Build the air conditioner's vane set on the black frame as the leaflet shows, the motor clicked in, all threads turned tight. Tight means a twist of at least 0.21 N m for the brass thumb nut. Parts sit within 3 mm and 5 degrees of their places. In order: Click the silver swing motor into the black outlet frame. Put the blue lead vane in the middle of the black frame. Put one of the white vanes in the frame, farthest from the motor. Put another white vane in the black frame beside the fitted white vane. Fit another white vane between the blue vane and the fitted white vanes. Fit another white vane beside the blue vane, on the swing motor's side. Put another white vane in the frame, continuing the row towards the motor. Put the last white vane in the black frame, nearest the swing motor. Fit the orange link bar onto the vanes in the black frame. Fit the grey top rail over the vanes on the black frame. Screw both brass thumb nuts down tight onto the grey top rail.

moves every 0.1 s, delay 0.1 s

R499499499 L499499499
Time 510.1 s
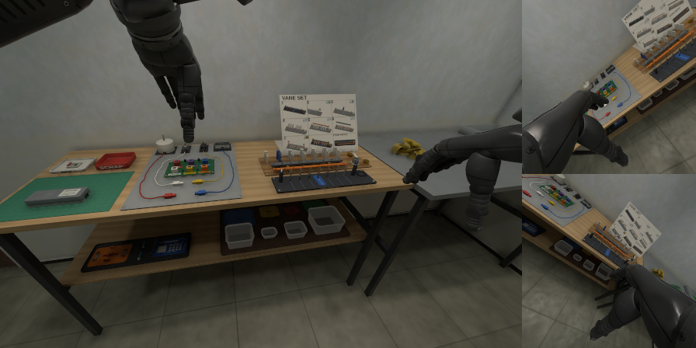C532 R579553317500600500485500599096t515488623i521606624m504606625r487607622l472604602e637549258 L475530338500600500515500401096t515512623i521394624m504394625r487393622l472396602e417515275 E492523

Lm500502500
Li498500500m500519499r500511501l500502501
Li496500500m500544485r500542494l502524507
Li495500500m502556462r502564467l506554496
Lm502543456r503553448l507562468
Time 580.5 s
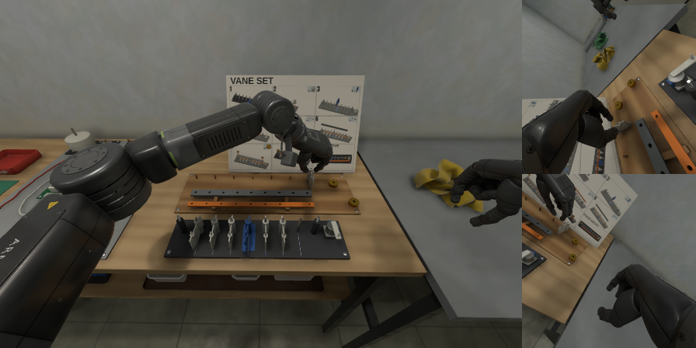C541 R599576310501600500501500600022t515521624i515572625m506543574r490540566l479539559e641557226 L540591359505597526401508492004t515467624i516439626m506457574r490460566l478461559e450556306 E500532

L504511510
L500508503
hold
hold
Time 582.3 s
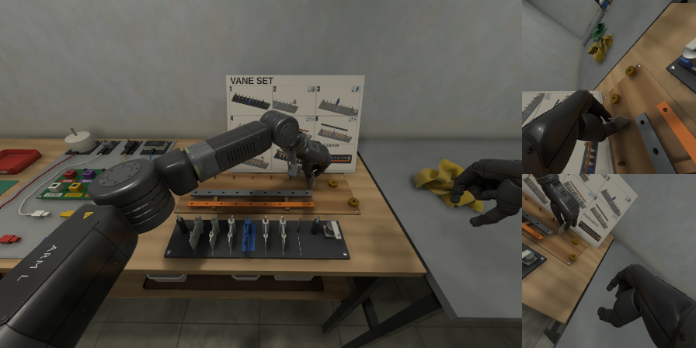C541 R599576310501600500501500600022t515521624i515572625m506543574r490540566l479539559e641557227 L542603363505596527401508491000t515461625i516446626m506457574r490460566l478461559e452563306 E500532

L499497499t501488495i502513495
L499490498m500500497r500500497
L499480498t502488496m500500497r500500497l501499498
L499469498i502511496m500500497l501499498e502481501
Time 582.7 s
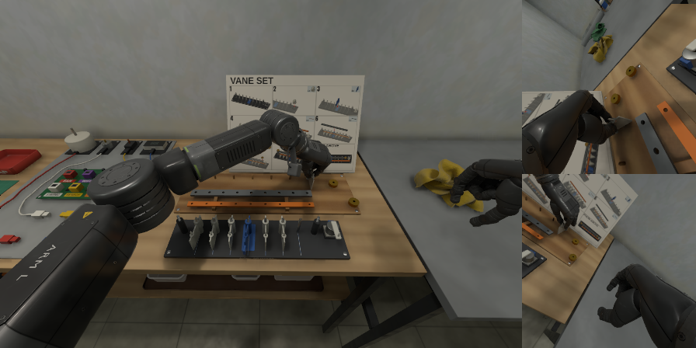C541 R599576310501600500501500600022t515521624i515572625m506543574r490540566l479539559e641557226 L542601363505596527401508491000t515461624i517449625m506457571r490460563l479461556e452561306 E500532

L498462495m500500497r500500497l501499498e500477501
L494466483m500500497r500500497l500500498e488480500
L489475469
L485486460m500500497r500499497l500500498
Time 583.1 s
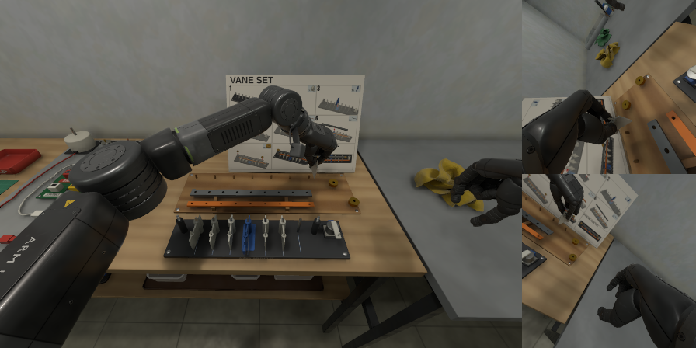C541 R599576310501600500501500600022t515521624i515572625m506543574r490540566l479539559e641557226 L541587358505596527401508491000t515461624i517448626m506456567r490460559l479460554e446553306 E500532

L484495454
L484499453
L484499453m500499498r499499499l500499499e471492495
L484500452
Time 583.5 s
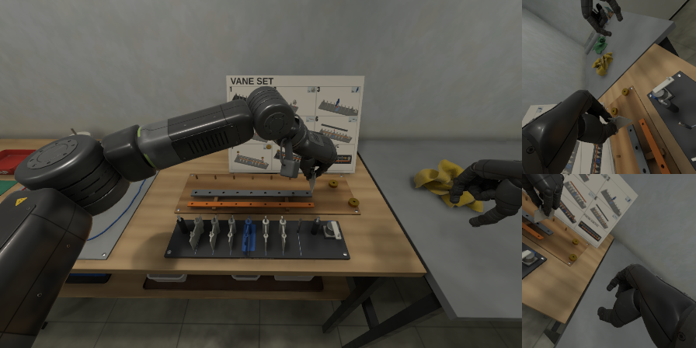C541 R599576310501600500501500600022t515521624i515572625m506543574r490540566l479539559e641557227 L535585339505596527401508491000t515461624i517448626m506456565r491459557l479460552e432550305 E500532

L485499453
L486499458m500499499r500498499l500499499
L488500465
L491503475
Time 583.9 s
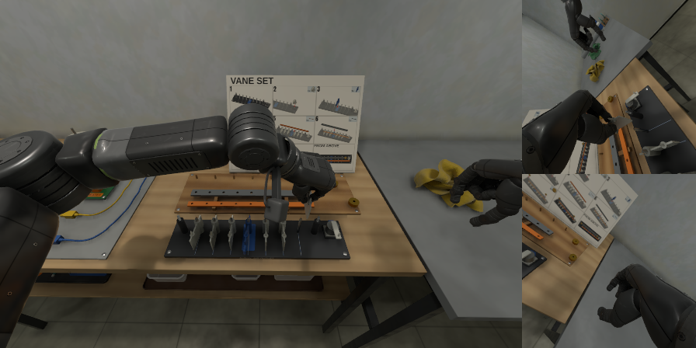C541 R599576310501600500501500600022t515521624i515572625m506543574r490540566l479539559e641557227 L529585320505596527401508491000t515461624i517448626m506455563r490458556l478459551e424549302 E500532

L495504484
L497503492
hold
hold
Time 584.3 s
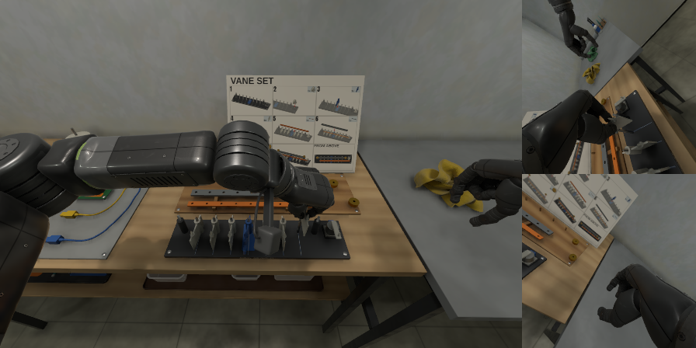C541 R599576310501600500501500600022t515521624i515572625m506543574r490540566l479539559e641557227 L527587315505596527401508491000t515461624i517448626m506455563r490457556l478458550e422549302 E500532

hold
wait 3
L499499499500500499500
L499500499500499498500
L498501500500499497500
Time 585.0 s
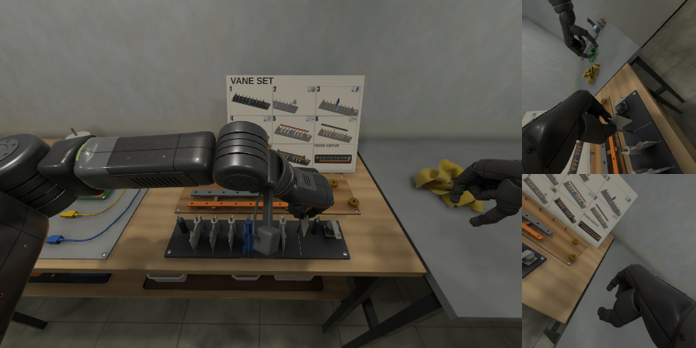C541 R599576310501600500501500600022t515521624i515572625m506543574r490540566l479539559e641557227 L527587315506596526401509491000t515461624i517448626m506455563r490457556l478458550e422549302 E500532

hold
L499501500500500498500
L500503499
L499504499
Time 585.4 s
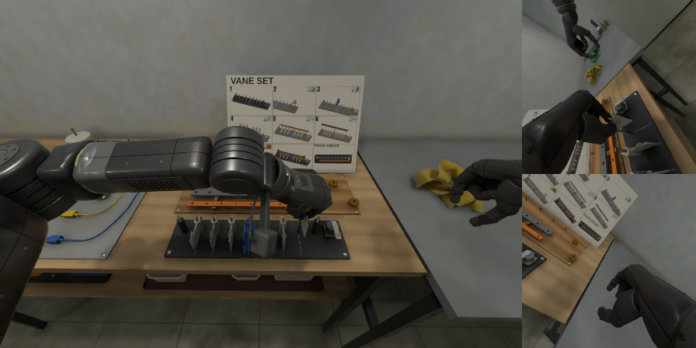C541 R599576310501600500501500600022t515521624i515572625m506543574r490540566l479539559e641557227 L527588315509596526401512490000t515461624i517448626m506455563r490457556l478458550e421551302 E500532

L499504499
L499504499e500499500
L499503499
hold
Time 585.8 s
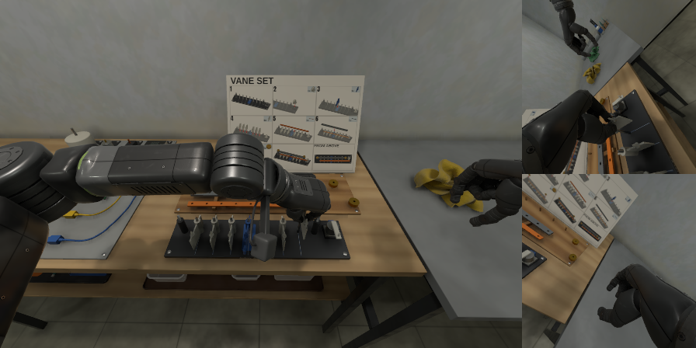C541 R599576310501600500501500600022t515521624i515572625m506543574r490540566l479539559e641557227 L527590315509596526401512490000t515461624i517448626m506455563r490457556l478458550e420552302 E500532

hold
hold
L499506499
L499514499
L498520499
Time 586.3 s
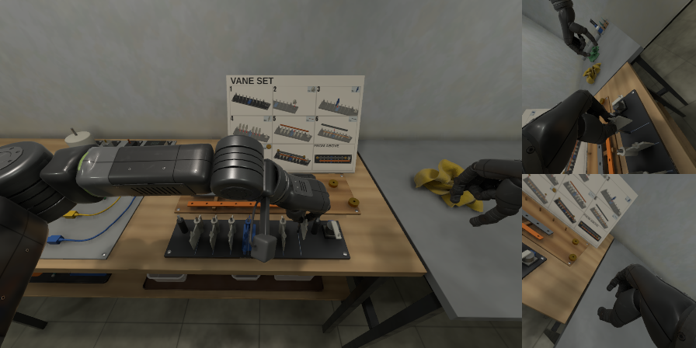C541 R599576310501600500501500600022t515521624i515572625m506543574r490540566l479539559e641557227 L527593315509596526401512490000t515461624i517448626m506455563r490457556l478458550e420554302 E500532

L498521499500500499500
L499518498
L499513498t502491497i501509497
L499507499t501497499i501503499
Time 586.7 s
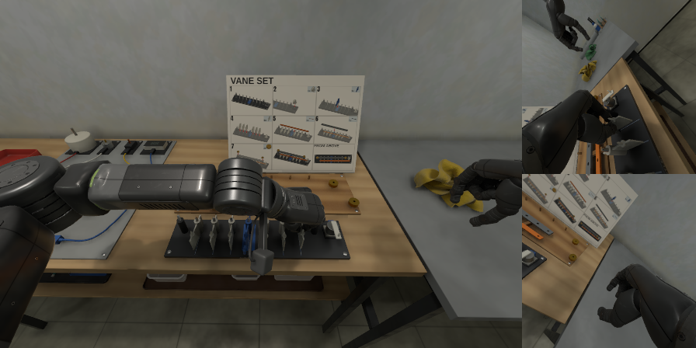C541 R599576310501600500501500600022t515521624i515572625m506543574r490540566l479539559e641557227 L527601315509596526401512490000t515461624i517448626m506455563r490457556l478458550e420560301 E500532

Lt500501500i500499500
Lt500501500i500499500
Lt500502500i500498500
Lt500502500i500498500
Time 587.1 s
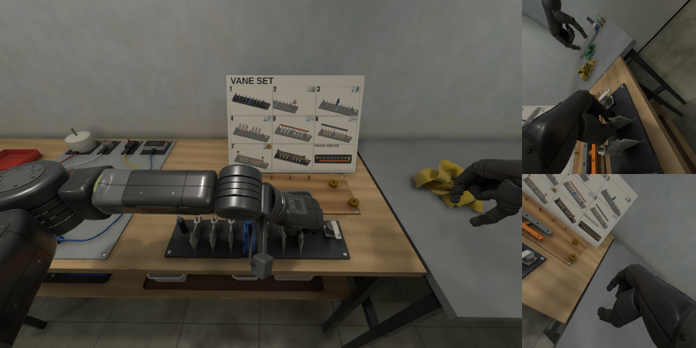C541 R599576310501600500501500600022t515521624i515572625m506543574r490540566l479539559e641557227 L527603315509596526401512490000t515463624i517446626m506455563r490457556l478458550e420560301 E500532

Lt500506500i499493500m500500502r500501501l500501501
Li499493500m500499504r500501502l501503503
Lt500503500m500501505r500502506l500501504
Lm500502507r500501504l500501503
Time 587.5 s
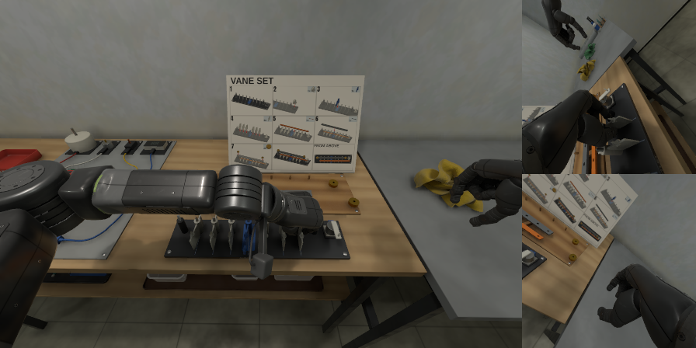C541 R599576310501600500501500600022t515521624i515572625m506543574r490540566l479539559e641557227 L527603315509596526401512490004t515467624i516442626m506455564r490458557l478459552e420560301 E500532

L499499493m500501504r500503504l500500506
L499499483m500499503r500501505
L499499470m500500502
L498499460m500500502e504500501
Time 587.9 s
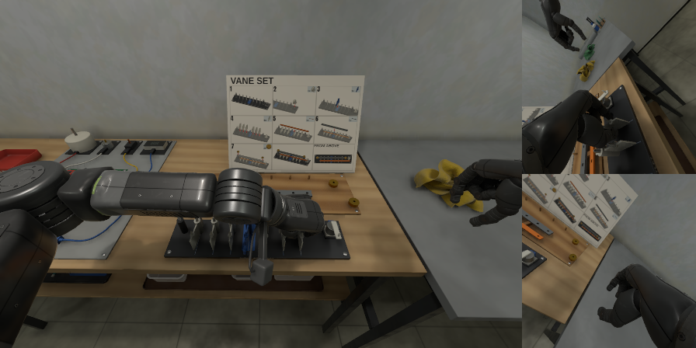C541 R599576310501600500501500600022t515521624i515572625m506543574r490540566l479539559e641557227 L526603310509596526401512490006t515468624i516439626m506455571r490460564l478461558e420561301 E500532

L485499465m500500502e490498497
L464498480m500500502r500500501
L450498492499499500500l501501501
L445497498
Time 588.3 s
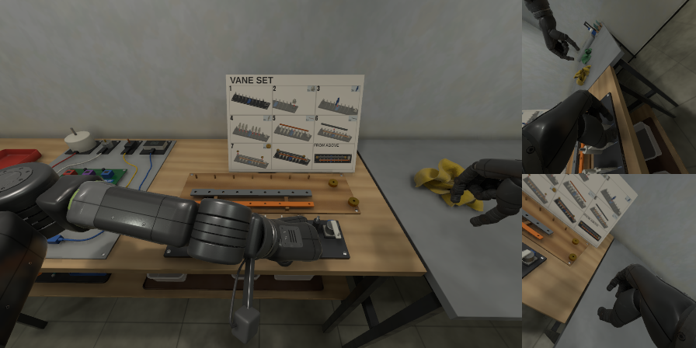C541 R599576310500600500501500600022t515521624i515572625m506543574r490540566l479539559e641557227 L516602298510596526401513490006t515468624i516439626m506456573r490460566l478460559e407560296 E500532

L450498504499500501500m500501501
L458498512500501502500
L473498519500501503500
L489499524500500503500e496492496
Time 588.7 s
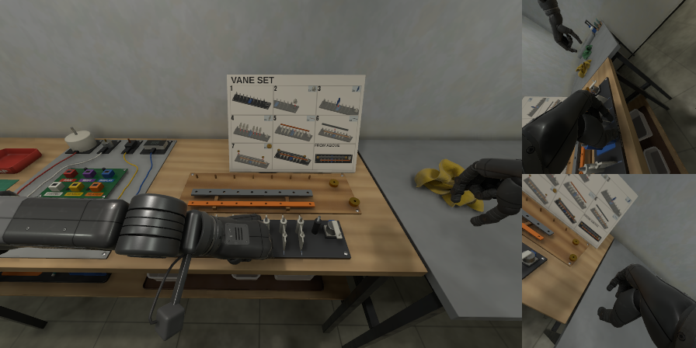C541 R599575310501600500501500600022t515521624i515572625m506543574r490540566l479539559e642557227 L497601301508596526401511490005t515468624i516439626m506457574r490460566l479461560e391558283 E500532

L500500520500500503500
L503500512
L504499504
L504498501
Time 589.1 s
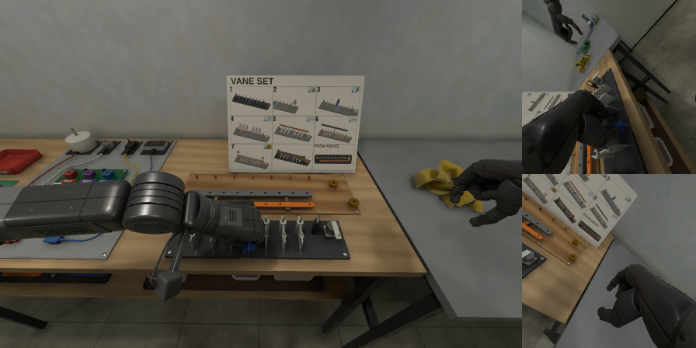C541 R599576310501600500501500600022t515521624i515572625m506543574r490540566l479539559e641557227 L497602309505597526401508490005t515468624i516439626m506457575r490460566l479461560e393557285 E500532

L503499499
hold
L497499494
L495499487
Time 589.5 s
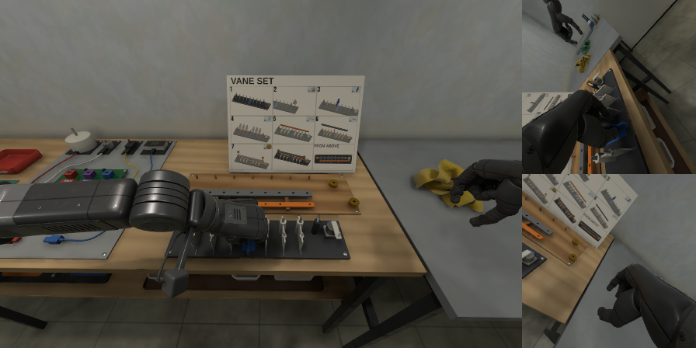C541 R599576310501600500501500600022t515521624i515572625m506543574r490540566l479539559e642557227 L498602309505596526401508490005t515468624i516439626m506457575r490460566l479461560e394557286 E500532

L491499480
L486499473
L474499477
L461499489
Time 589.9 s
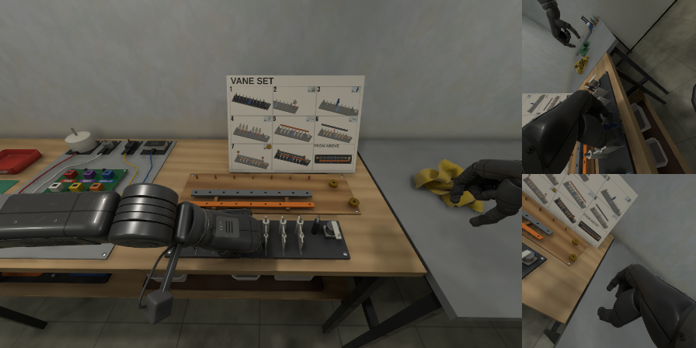C541 R599576310501600500501500600022t515521624i515572625m506543574r490540566l479539559e641557227 L493602300505596526401508490005t515468624i516439626m506457575r490460566l479461560e387557279 E500532

L452499498
L449500500
L456500506
L467499515
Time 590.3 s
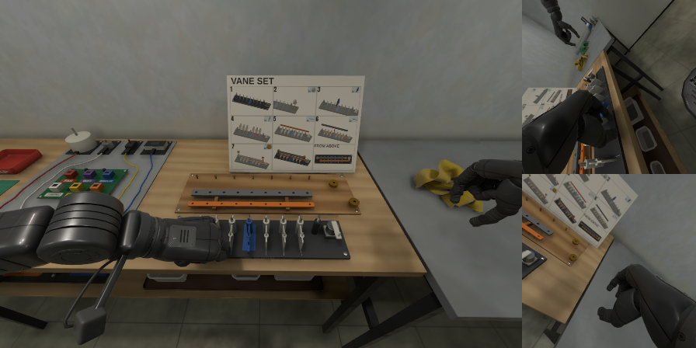C541 R599576310501600500501500600022t515521624i515572625m506543574r490540566l479539559e642557227 L473602299505596526401508490005t515468624i516439626m506457575r490460566l479461560e373558257 E500532

L480499521
L491500523e502497505
L499500518
L503499511
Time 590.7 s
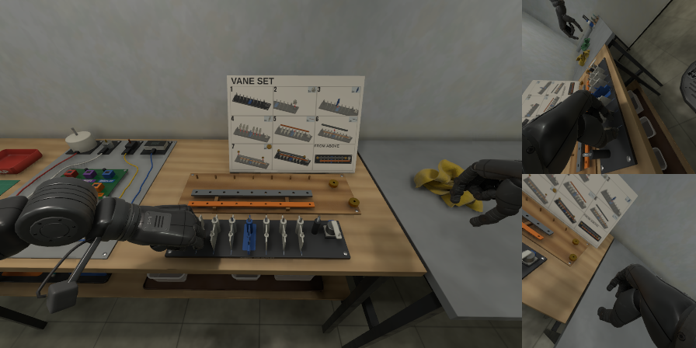C541 R599575310501600500501500600022t515521624i515572625m506543574r490540566l479539559e642557227 L466602307505596526401508490005t515468624i516439626m506457575r490460566l479461560e373556256 E500532

L504498504
L504499500
L503499499
hold
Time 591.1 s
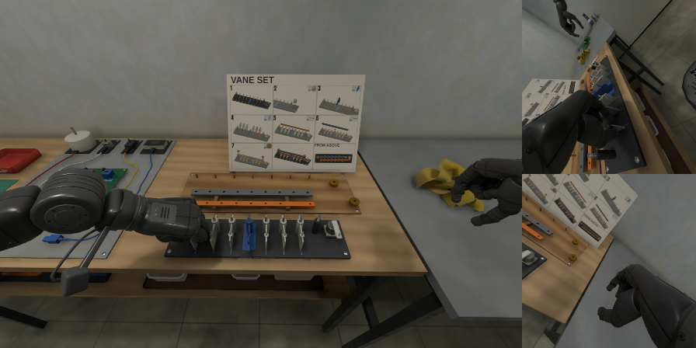C541 R599575310501600500501500600022t515521624i515572625m506543574r490540566l479539559e642557227 L468601309505596526401508490005t515468624i516439626m506457575r490460566l479461560e374556259 E500532

hold
L500499500
hold
hold
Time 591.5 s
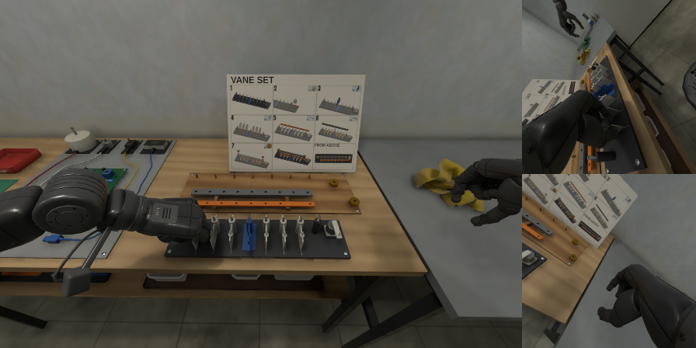C541 R599575310501600500501500600022t515521624i515572625m506543574r490540566l479539559e642557227 L468601309505596526401508490005t515468624i516439626m506457575r490460566l479461560e374556259 E500532

L500500500
hold
L500500500
L500499500
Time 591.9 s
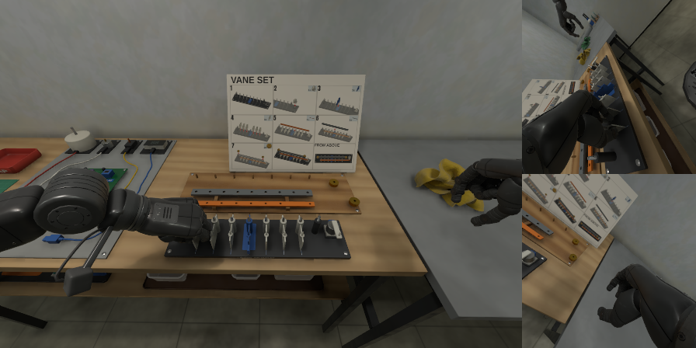C541 R599575310501600500501500600022t515521624i515572625m506543574r490540566l479539559e642557227 L468601309505596526401508490005t515468624i516439626m506457575r490460566l479461560e374556259 E500532

hold
R498499500t500504500i500496500 L499497500
R490501503t500505500i500495500 L497490499
R480503508t500505500i500495500 L495481500500499500500t500502500i499497499
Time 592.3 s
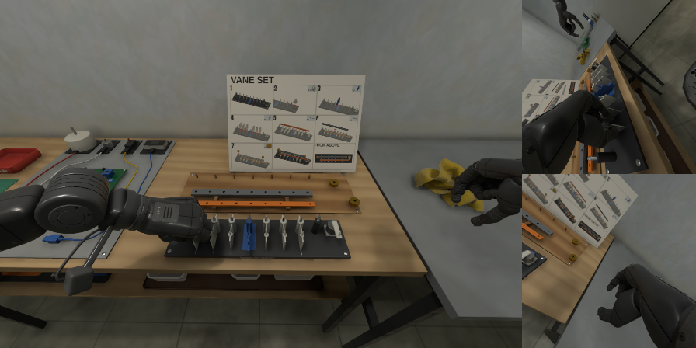C541 R599575310501600500501500600021t515522624i515572625m506543574r490540566l479539559e642557227 L468601309505596526401508490005t515468624i516439626m506457575r490460566l479461560e374556259 E500532

R470505512t500505500i500495500 L496474504499495500500t500503500
R462508516t500503499i500496499r500500499 L497472510498489499500i499497500
R457509519t500508498i501491498m500500498r500500497l500500498 L497481516496480498500
R455509519t500501500i500498500m500500501r501500500l500500501 L497492521495471497500
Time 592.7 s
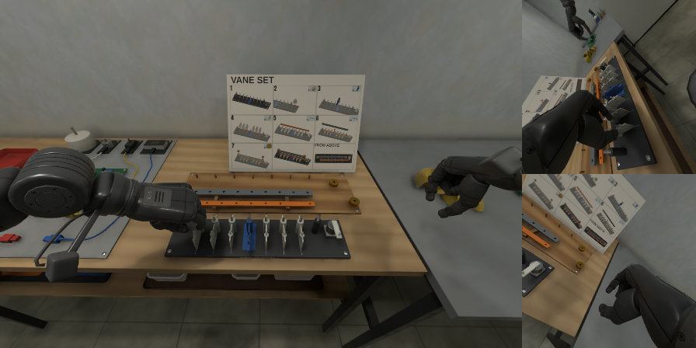C541 R585578316501600500501500600011t515528624i515565625m506543574r490540566l479539559e639545240 L467590312503597524403509478009t514470624i515436625m506457575r490460566l479461560e374553260 E500532

R454509519t500504499i500496499m500500499r500500499l500500499e482468543 L497499524495467496500e507493511
R454509519t499497501i499504501m500500502r500500502l500500501e478470544 L497500524495467496500
R454509519t500498501e473473545 L496499524494466496500
R454509519 L496500524494466497500
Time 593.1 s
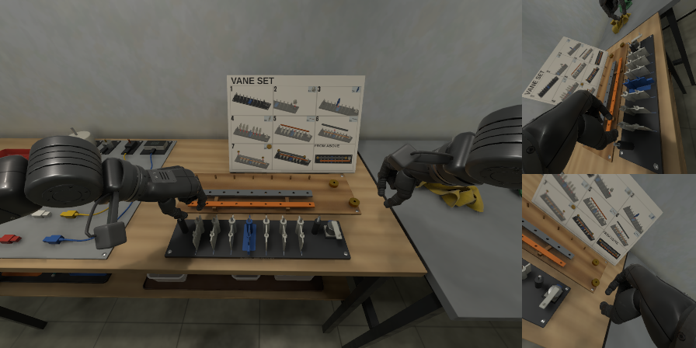C541 R568583324501600500501500600006t515532623i515562624m506543573r490540565l479539559e633535255 L466590321499598517421510440009t514471624i515436626m506457575r490460566l479461560e377551264 E500532

R454508519 L497500524495466497500
R454508519 L497500524495466497500
R455509519 L496500523494466496500
R457511518e461493535 L496502521495468496500e520495522
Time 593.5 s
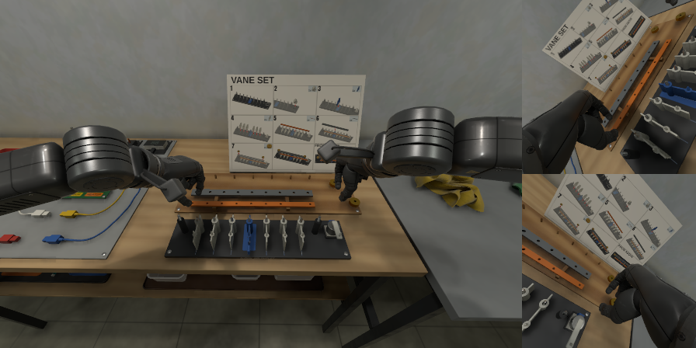C541 R545587333501600499501501600010t515529625i515565625m506543575r490540566l478539559e614527278 L464590333498600506467505406009t514471624i515436626m506457575r490460566l479461560e385549276 E500532

R467517513 L498510517496475498500e516497518
R479523508 L499517512498484499500
R491522503 L500519505499492499500
R498516500 L500516501
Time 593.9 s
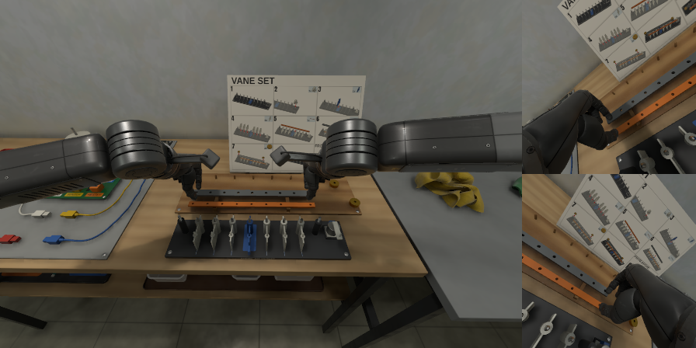C541 R533595339501600500501500600010t515529625i515565625m506543575r490540566l478539559e605527286 L463595339500600500497500400009t514471624i515436626m506457575r490460566l479461560e390549281 E500532

R501507498 L500509499
hold
R501499499
hold
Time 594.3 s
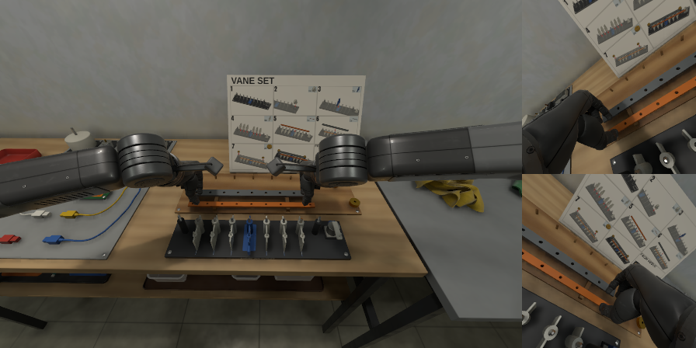C541 R532599339501600500501500600010t515529625i515565625m506543575r490540566l478539559e604529288 L463600340501600500500500400009t514471624i515436626m506457575r490460566l479461560e390552281 E500532

hold
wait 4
R501499499 L501498498
R502499499
hold
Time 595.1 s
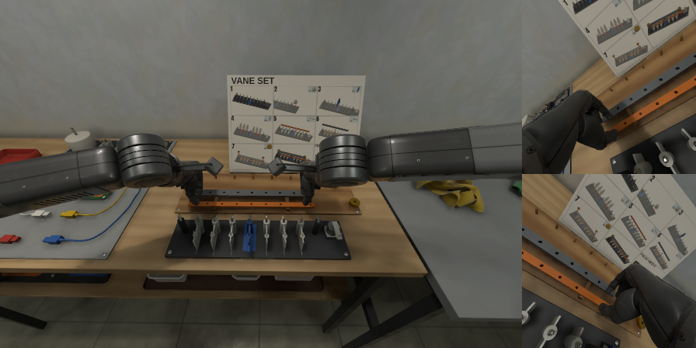C541 R533600339501600500501500600010t515529625i515565625m506543575r490540566l478539559e604530288 L463600339501600500500500400009t514471624i515436626m506457575r490460566l479461560e390552281 E500532

hold
R500500499 L500500499
R500507498500500501500 L500507499500501501500
R500514498 L500514499
R501516498 L500515499
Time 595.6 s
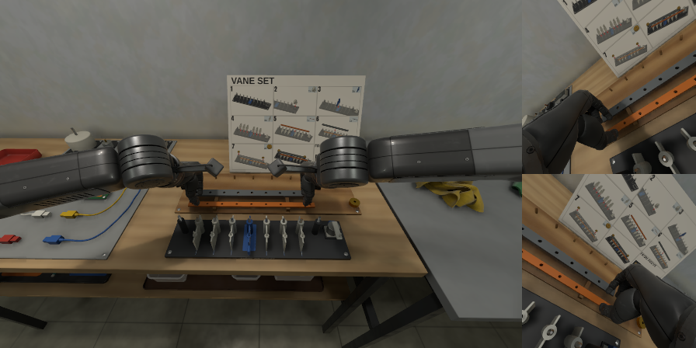C541 R533602338500600500501500600010t515529625i515565625m506543575r490540566l478539559e605532288 L463602339500600500499500400009t514471624i515436626m506457575r490460566l479461560e390553281 E500532

R500513499t500504500i500497500 L500513499t501497500i501504500
R500508499t500506500i501495500 L500508498t501494500i501506500
R500503499t500506500 Li501506500
Rt500505500i501495500 L501499499t500495500i500506500
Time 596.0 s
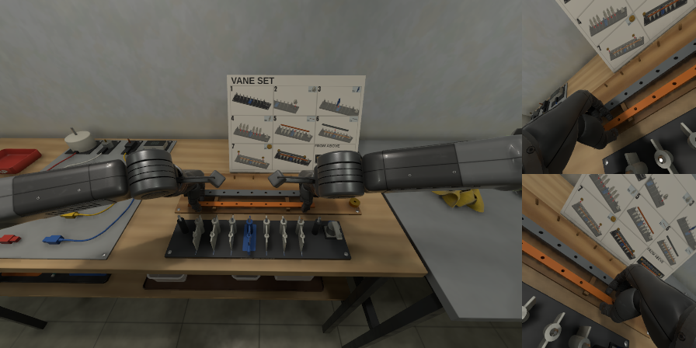C541 R533607338500600500501500600006t515532625i515563625m506543575r490540566l478539559e605534289 L463607339500600500499500400006t515469624i516439626m506457574r490460566l479461560e390555281 E500532

Rt500502499i500499499 Lt500498499i500504499
R501499499t500505498i500494498m500500499r500500499 Lt500493498i501508497m500500498r500499498l500499498
Rt501509497i501490497m500500497r500500497l501500497 Lt501489496i502512495m500500497r500500497l500500497
R500497499t501512496i502489496 L500497499t501488496l501500497
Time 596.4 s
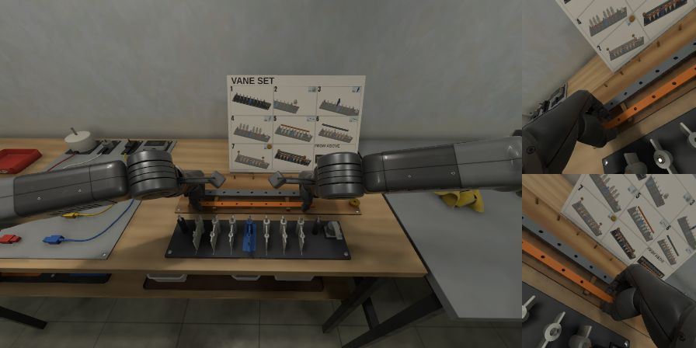C541 R533607338500600500501500600003t515534624i516561625m506543574r490540566l478539559e605534289 L463607339500600500499500400003t515467625i516441626m506457574r490460565l479461559e390555281 E500532

R500489499m500500497r500500497 L500489499t501487496i502511496m500500497r500500497l501500497
R500479499i502490497m500500497r500500497l501500498 L500479499m500500497r500500497
R501467498m500500497r500500497l501500498 L501467498m500500497r500500497l500500498e501483500
R502461494m500500497r500500497l500500498e504479488 L502461495i502512496m500500497r500500497l500500498e501479499
